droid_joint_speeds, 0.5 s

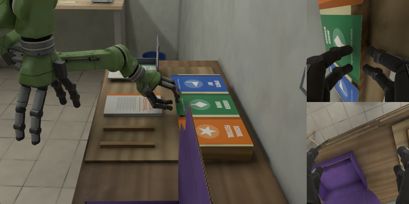R joints -11 18 88 11 67 -156 -12, 569 -106 266, 0 0 -100, 0 100 0, 126, tips 18 -74 147, 18 74 147, -18 74 147, -18 -74 147. L joints 14 2 40 56 7 -57 26, 703 376 76, 71 28 -64, -59 -24 -77, 21, tips 18 21 146, 18 -16 146, -18 -16 146, -18 16 146. Torso joints 772. Base. Camera 969 -575 644, -29 81 -50, 94 34 2

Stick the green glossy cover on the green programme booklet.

[0.00, 0.00, -0.01, 0.00, 0.00, 0.00, 0.00, 0.00, 0.000, 0.000, 0.000, 0.000, 0.000, 0.000, 0.000, 0.000, 0.000, 0.000, 0.000, 0.000, 0.00, 0.02, -0.01, -0.02, 0.00, 0.02, -0.01, 0.80, 0.000, 0.002, 0.002, 0.000, -0.016, 0.004, 0.000, -0.013, 0.004, 0.000, 0.013, 0.004, 0.000, 0.000, 0.000, 0.000]
